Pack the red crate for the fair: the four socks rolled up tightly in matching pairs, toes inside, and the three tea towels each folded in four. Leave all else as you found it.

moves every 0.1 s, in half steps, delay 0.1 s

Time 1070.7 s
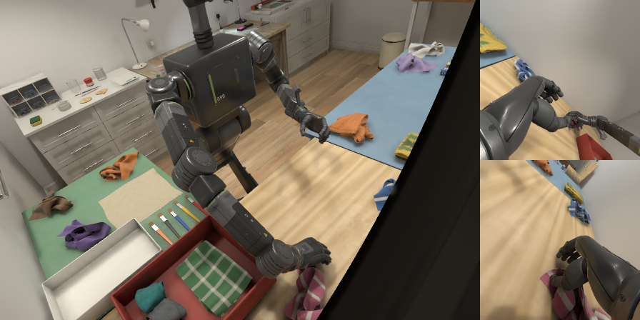C540 R513701357509599506582489557041t515519624i521574626m504575625r487576622l473577609e443618383 L534654452465501406406500535045t515483624i521423626m504423626r488423622l473421609e516660581

R501508503492494509500t500502500i500498500m500499500r500495500l500496500
R500506500497498505500t500509499i500494499m500497499r500493500l500493500
R498506499t500504500i500495500m500495500r500496500l500497500
R497504498t500504500i500497500m500499500r500495500l500495500
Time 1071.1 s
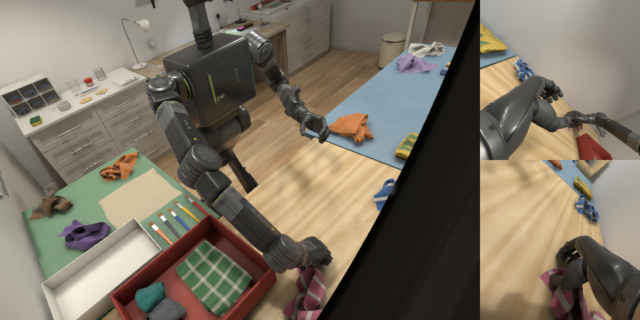C540 R513702357502600502580497560034t515523624i521571625m504573625r487571622l472573609e447618385 L534654452465500406406500535045t515483624i521423626m504423626r488423622l473421609e516660581

R496504500t500508498i500495499m500497499r500496500l500496500
R496504500t500502500i500497500m500497500r500498500l500497500
R496504500t500503500i500496500m500495500r500497500l500497500
hold
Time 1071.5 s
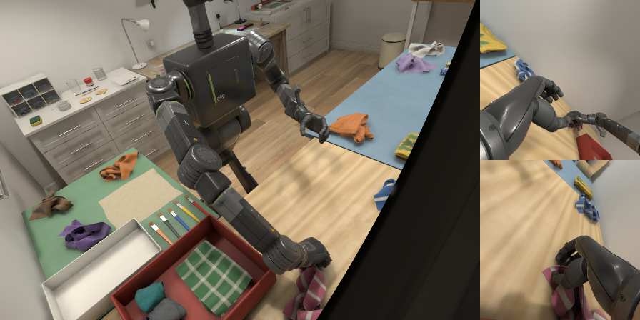C540 R513702356502600502580497560025t515528623i521566625m504569625r487567622l472569609e446619385 L534654452465501406406500535045t515483624i521423626m504423626r488423622l473421609e516660581

R496504500t500501501i500496500m500496500r500495500l500496500
R494504499t500502501m500495500r500497500
Rt500502501i500495500r500495500l500495500
Rt500503500m500495500
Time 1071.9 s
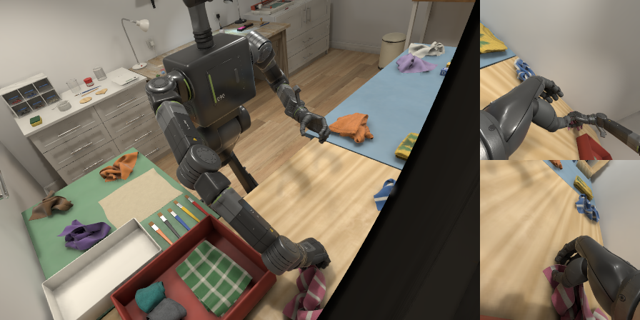C540 R512702356502600502580497560018t515531624i521563625m504564625r487563622l472565609e446619384 L534654452465500406406500535045t515483624i521423626m504423626r488423622l473421609e516660581

R497504501t500503500m500496500
Rt500505499i500497499m500499500r500496500l500495500
Rt501513497i500493498m500498499r500496500
Rt502520493i500489496m500495498r500496500l500495500
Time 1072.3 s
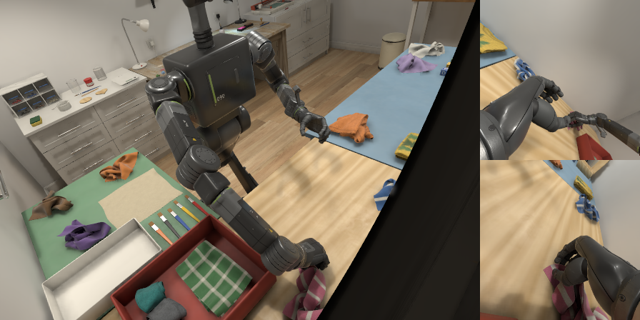C540 R512702356502600502580497560010t515534624i521558625m504560625r487558622l472560610e446618384 L534654452465501406406500535045t515483624i521423626m504423626r488423622l473421609e516660581

Rt502519493i499490497r500497500
Ri499492497m500495498
Rr500498500l500499500
Rt502515494i500491497m500495499r500498500l500498500
hold
Ri500490497
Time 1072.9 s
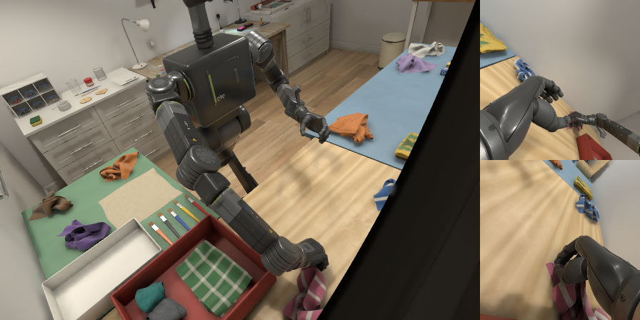C540 R512703356503600502580496560000t516541622i521555624m504557624r487553622l472555610e446619384 L534654452465501406406500535045t515483624i521423626m504423626r488423622l473421609e516660581

R498500499501500498500t502516493i499489496m500495498r500498500l501499500
R498496499503500495500t502517493
R498490499503500495500m500495498l500499500
R498484499502500497500
